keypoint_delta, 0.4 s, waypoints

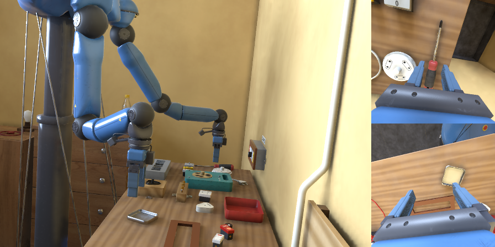R -117 360 1114, 0 100 0, 9 0 100, 94. L 195 435 1931, 0 100 0, 9 0 100, 44. Base. Camera 489, 1 14 99, 100 -9 0

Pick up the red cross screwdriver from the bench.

R500500500 L500538500501499501501499501 B500500500
